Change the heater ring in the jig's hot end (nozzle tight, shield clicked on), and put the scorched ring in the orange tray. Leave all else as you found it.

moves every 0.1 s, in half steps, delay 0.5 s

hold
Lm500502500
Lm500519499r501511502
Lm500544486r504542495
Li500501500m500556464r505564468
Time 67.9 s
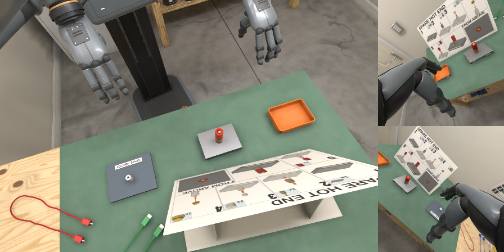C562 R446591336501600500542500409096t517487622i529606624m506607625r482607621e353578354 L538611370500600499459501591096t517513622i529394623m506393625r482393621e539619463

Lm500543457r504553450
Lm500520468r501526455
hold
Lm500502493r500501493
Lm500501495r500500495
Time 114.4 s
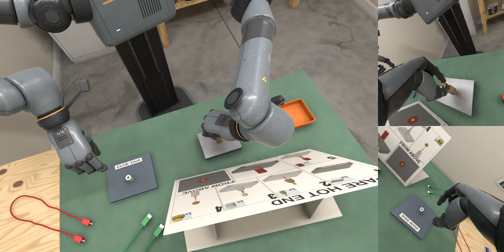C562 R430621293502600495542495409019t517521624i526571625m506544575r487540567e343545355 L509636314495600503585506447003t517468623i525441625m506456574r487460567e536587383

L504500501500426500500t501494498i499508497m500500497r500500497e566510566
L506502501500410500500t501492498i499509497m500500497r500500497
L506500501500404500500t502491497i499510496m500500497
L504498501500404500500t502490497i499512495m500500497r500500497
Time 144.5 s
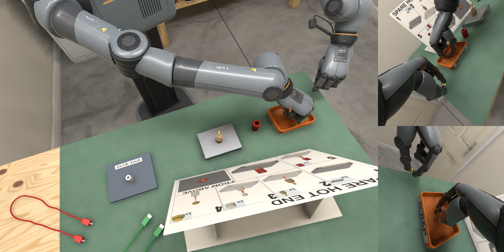C562 R570653334505600498591494459002t517533623i525559625m506545564r487542557e458588348 L594648356499600495525505597001t517467623i524443625m506455565r486457558e565573456

R496460499500506500500t500491500i501509500m500499505r500499505e493466485
R481434495500506500500m500498507r500498506
R464414490500506500500m500499507r500498506
R442408481500506500500m500500506r500499505
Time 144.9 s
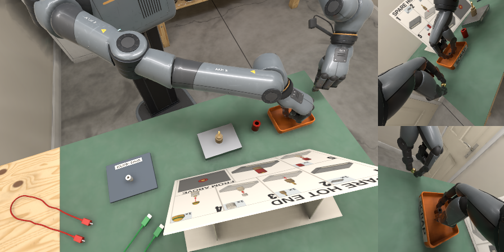C562 R570652334505600498592494462005t516531624i525561625m506545564r487542557e458589347 L594648356499600495525505597001t517467623i524443625m506455565r486457558e565573456

R421412475500508502500r500500504
R399438464500516502500
R384468459502522502500m500500501e396464436
R375488456502524502500e395482445
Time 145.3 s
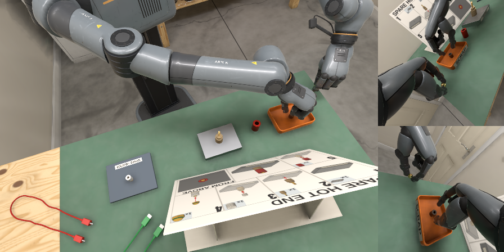C562 R567641333505600497591494458017t516523624i526570625m506543570r487541562e453579340 L594648356498600495525505597001t517467623i524443625m506455565r486457558e565573456

R372496453500526502500e391484456
R372502453500528502500
R373502455500528502500
R375502454500528502500
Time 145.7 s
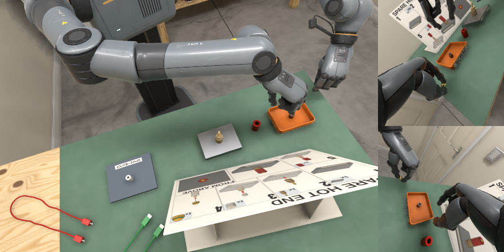C562 R549626327505600496586493450019t516522624i526571625m506544574r487540566e435567325 L594648356498600495525505597001t517467623i524443625m506455565r486457558e565573456

R375502454503528504500
R372504453503528504500
R372502453500528502500
R373502455500528502500
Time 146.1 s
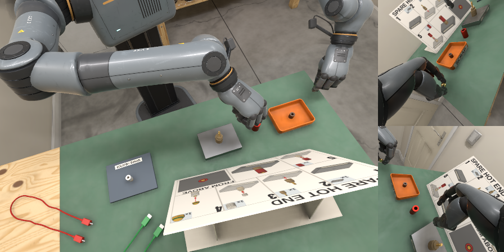C562 R522625317505600496575493434019t516522624i526571625m506544575r487540567e411563317 L594648356498600495525505597001t517467623i524443625m506455565r486457558e565573456

R375504454500528502500
R375506454500526502500
R375514454500524502500
R379528458500520502500
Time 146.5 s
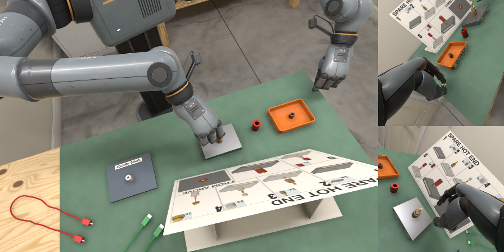C562 R495626307504600496560494420019t516522624i526571625m506544575r487540567e388560318 L594648356498600495525505597001t517467623i524443625m506455565r486457558e565573456

R388542464500516502500
R406554473
R428558480
R451544486
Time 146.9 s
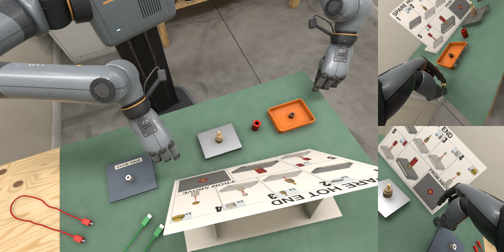C562 R468626297503600495543494410019t516522624i526571625m506544575r487540567e366559326 L594648356498600495525505597001t517467623i524443625m506455565r486457558e565573456

R470528491500502500500
R483516495
R491508497
hold
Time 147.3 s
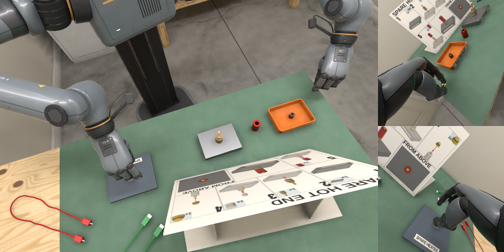C562 R446636290502600495534494406019t516522624i526571625m506544575r487540567e353560334 L594648356499600495525505597001t517467623i524443625m506455565r486457558e565573456

R498502500
hold
hold
hold
